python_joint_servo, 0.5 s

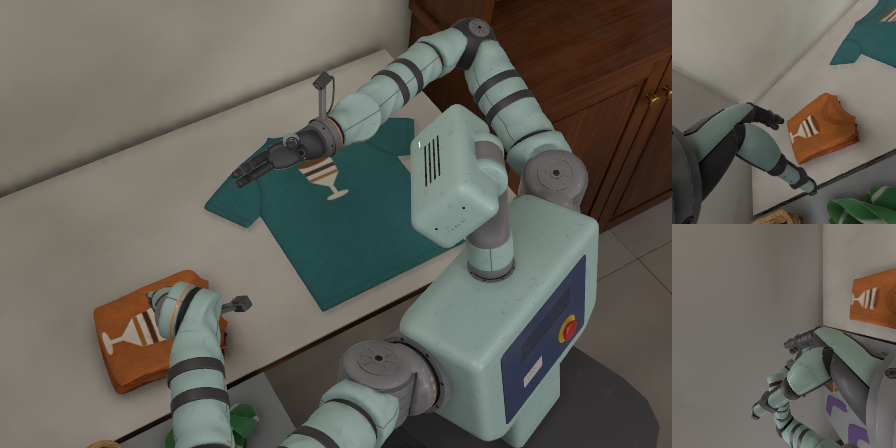R joints 109 55 -69 120 -14 -9 -93, 422 119 441, -27 78 57, 54 61 -58, 81, tips 13 -10 103, 18 89 104, 3 90 105. L joints 95 122 -64 136 116 -68 53, 420 330 242, 0 0 -100, -98 17 0, 81, tips 13 10 103, 18 -89 104, 3 -90 105. Torso joints 145. Base. Camera -154 646 1331, 38 -46 -80, -76 -65 1
right.servo_j([1.894, 0.959, -1.198, 2.103, -0.237, -0.160, -1.620])
right.gripper.move(0.081)
right.move_thumb(0.013, -0.010, 0.103)
right.move_index(0.018, 0.089, 0.104)
right.move_middle(0.003, 0.090, 0.105)
left.servo_j([1.662, 2.130, -1.114, 2.374, 2.032, -1.191, 0.922])
left.gripper.move(0.081)
left.move_thumb(0.013, 0.010, 0.103)
left.move_index(0.018, -0.089, 0.104)
left.move_middle(0.003, -0.090, 0.105)
torso.move(0.145)
base.move(0.000, 0.000, 0.000)

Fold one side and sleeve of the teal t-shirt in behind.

right.servo_j([1.649, 1.032, -1.014, 2.071, 0.675, -0.948, -0.930])
left.servo_j([1.662, 2.132, -1.114, 2.374, 2.034, -1.191, 0.921])
